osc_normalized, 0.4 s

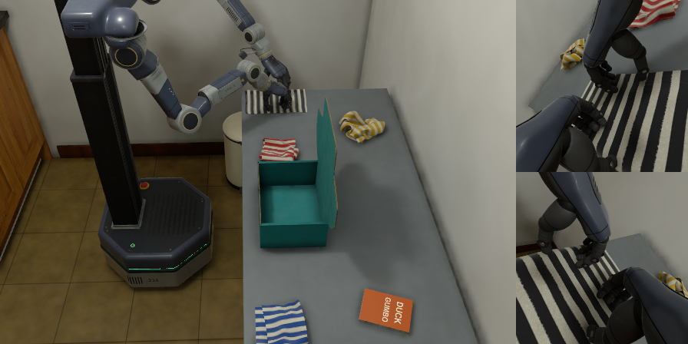R 542 47 816, 3 1 -100, 89 46 3, 41, tips 15 19 125, 21 75 126, 4 75 126, -13 76 122, -28 77 109. L 543 157 814, 2 -2 -100, -75 66 -3, 44, tips 14 -16 124, 21 -76 125, 4 -75 125, -13 -76 121, -28 -78 109. Base. Camera 448 -1613 2044, 1 72 -69, 100 -2 0

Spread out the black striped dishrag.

[0.000, 0.000, 0.000, 0.000, 0.000, 0.000, 0.13, 0.000, 0.000, 0.000, 0.000, 0.000, 0.000, 0.000, 0.000, 0.000, 0.000, 0.000, 0.000, 0.000, 0.000, 0.000, 0.000, 0.000, 0.000, 0.000, 0.000, 0.000, 0.09, 0.006, -0.012, -0.004, 0.000, 0.000, 0.000, 0.000, 0.000, 0.000, 0.000, 0.000, 0.000, 0.000, 0.000, 0.000, 0.000, 0.000, 0.000]
